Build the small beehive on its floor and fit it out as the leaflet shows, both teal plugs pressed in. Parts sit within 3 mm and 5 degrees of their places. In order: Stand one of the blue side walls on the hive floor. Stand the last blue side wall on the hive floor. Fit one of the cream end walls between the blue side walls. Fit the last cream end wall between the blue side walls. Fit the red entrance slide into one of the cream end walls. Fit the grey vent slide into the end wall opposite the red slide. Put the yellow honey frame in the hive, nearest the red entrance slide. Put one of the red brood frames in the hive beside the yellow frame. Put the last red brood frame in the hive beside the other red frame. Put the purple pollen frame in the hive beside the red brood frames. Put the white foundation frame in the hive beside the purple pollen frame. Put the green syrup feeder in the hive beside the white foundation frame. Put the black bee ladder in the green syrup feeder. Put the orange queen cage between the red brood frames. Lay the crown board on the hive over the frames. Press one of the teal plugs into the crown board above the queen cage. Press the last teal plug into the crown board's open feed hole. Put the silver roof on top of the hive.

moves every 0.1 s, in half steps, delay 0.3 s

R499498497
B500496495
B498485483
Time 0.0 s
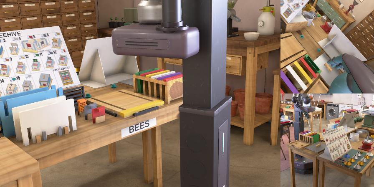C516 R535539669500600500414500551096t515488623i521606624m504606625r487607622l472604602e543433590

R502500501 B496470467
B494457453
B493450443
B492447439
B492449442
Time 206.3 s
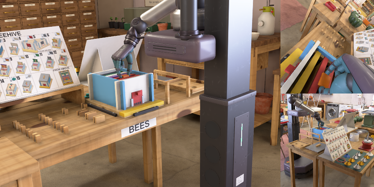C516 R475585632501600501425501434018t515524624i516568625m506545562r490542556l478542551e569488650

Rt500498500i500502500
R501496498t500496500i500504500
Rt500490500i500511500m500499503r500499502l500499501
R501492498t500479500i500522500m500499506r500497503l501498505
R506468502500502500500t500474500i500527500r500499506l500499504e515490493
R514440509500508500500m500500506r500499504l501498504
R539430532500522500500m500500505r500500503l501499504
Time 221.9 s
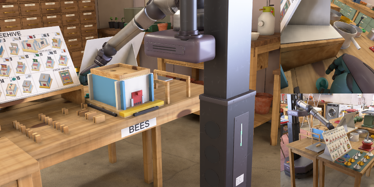C516 R425611671498594466400500506021t515522624i515573625m506543575r490540566l479539560e516515649

R501516498
R501524498i500496500
R501522498t500503500i500495500
R501516496t500503500
Rt500503500i500495500
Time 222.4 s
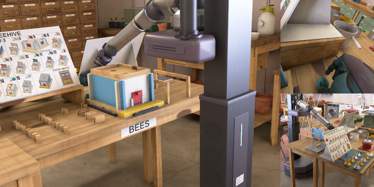C516 R425613671498594466400500506015t515526624i515569625m507543575r490540566l479539560e515517649

Rt500504500i501495500
Rt500504500i501495500
Rt500504500i501495500
Rt499500500i500499500
Rt500505498i500494498m500500499r500500499l500500499
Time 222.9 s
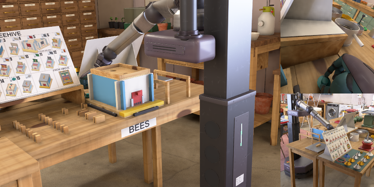C516 R425616671498594466400500506007t515530624i516562625m507543575r490540566l479539560e514519648

Rt501510497i501489496m500500497r500500497l500500497
Rt501514496i502487495l501500497
Rm500500497r500500497
R502480501t501514496i502488496m500500497r500500497l501501498
R502450501t502514496m500500497l501500498
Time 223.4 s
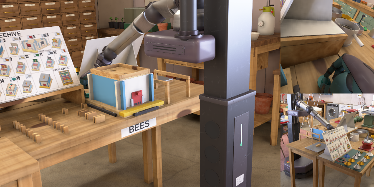C516 R425616671498594466400500506005t515532624i516560625m507543573r490540564l479539558e514519648

R502412501m500500497r500500497l500500498
R501382498m500500497l500500498
R501364496m500500497r500501497l500500498
R503356497
R515358488m500500497r500501498l500501498
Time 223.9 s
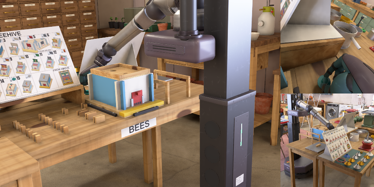C516 R425607671498594466400500506004t515532624i516560625m507544568r490540560l479540555e517509650

R532364476498502499500
R557386457498504499500e575388494
R581416436498508499500m500501499r499501499l500501499
R601450422500508500500
R611476413500510500500
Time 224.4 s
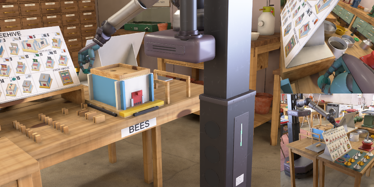C516 R427579669497594466400500507004t515532624i516560625m507544564r490541557l478541552e526485651

R617490409500510500500m500501499r500502499
R618498407498510499500
R618498407498510499500
R618500407498510499500
R617500409498510499500
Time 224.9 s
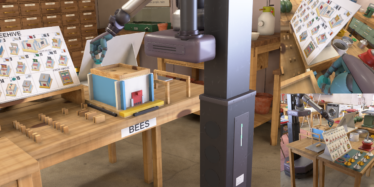C516 R448570653495594467401500514005t515532624i516560625m507545563r490543556l478542551e547468647

R614504410500510500500
R594514424500508500500
R564528447500506500500
R535532470
R516524487
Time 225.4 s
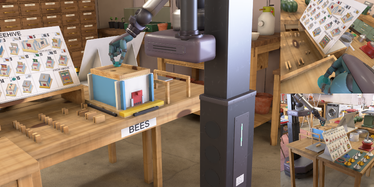C516 R472571635492594467402500522005t515532624i516560625m507545562r490543556l478542551e568461640

hold
hold
hold
hold
R501506498496500499500
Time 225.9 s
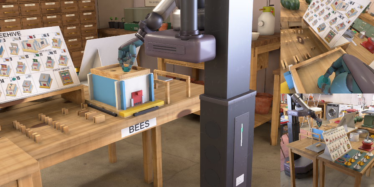C516 R478575630492594467403500524005t515532624i516560625m507545562r490543556l478542551e571464640

R500512500492500499500
R498518499
R498518499
R500514496507500498500
R500510494517500496500
R501506492528500493500
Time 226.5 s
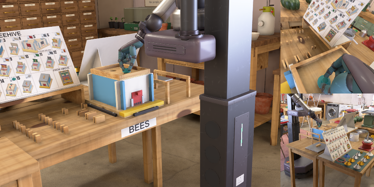C516 R478578630492593464403501524005t515532624i516560625m507545562r490543556l478542551e571467642

R499504491535500492500
R499506491540500491500
R499506491538500491500
R500510494531500492500
R502514494521500495500
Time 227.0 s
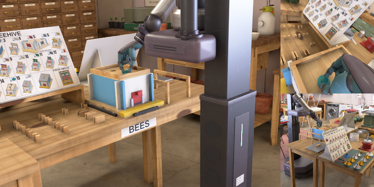C516 R478579629496597478403501524005t516532624i516560625m507545562r490543556l478542551e561459640

R501522496
R503528497507500498500
R503528499
R503528499501500498500
R503518499
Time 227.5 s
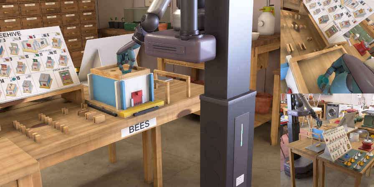C516 R478579629499600495403500524005t515532624i516559625m507545562r490543556l478542551e551453638

R503508499
R503500499
R503494497
R503492497
hold
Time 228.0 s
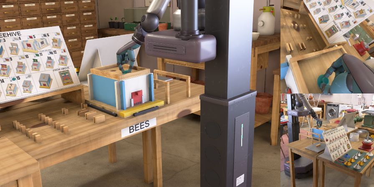C516 R478579629500600496403501524005t515532624i516559625m507545562r490543556l478542551e551453637

hold
R501496498
hold
hold
Rt501512496i502486495
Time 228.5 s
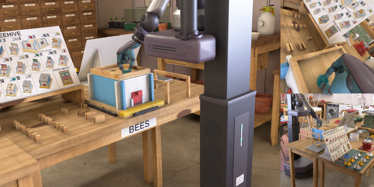C516 R478579629500600496403501524005t515532624i516560625m507545562r490543556l478542551e551452637

hold
hold
R500498500
hold
hold
R501498498
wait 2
R501502498t500507498i501493498
R501504498t499500500i500499500
Rt500498500i500502500
Rt501496500i500504500
Rt501491500i500511500m500500502r500499502l500499501
